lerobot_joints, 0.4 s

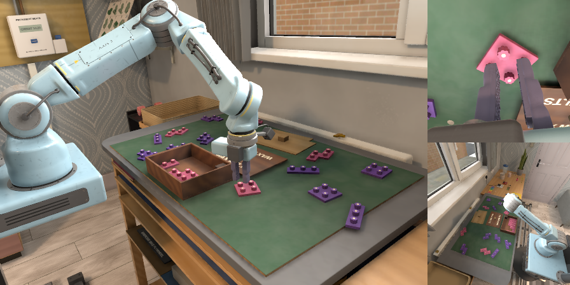R joints 4 63 -59 102 47 67 50, 454 -342 53, 0 0 -100, -35 94 1, 17. Torso joints 508. Base. Camera 17 -918 431, 49 79 -37, 83 -55 -8
{"j1.pos": 4.4, "j2.pos": 62.8, "j3.pos": -59.1, "j4.pos": 102.2, "j5.pos": 46.8, "j6.pos": 67.3, "j7.pos": 49.6, "grip.pos": 24, "t1.pos": 508.2, "forward.pos": 0.0, "left.pos": 0.0, "turn_left.pos": 0.0}

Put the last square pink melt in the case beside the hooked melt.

{"j1.pos": 4.9, "j2.pos": 63.6, "j3.pos": -58.5, "j4.pos": 101.9, "j5.pos": 48.2, "j6.pos": 66.6, "j7.pos": 49.5, "grip.pos": 24, "t1.pos": 508.2, "forward.pos": 0.0, "left.pos": -0.2, "turn_left.pos": 0.0}
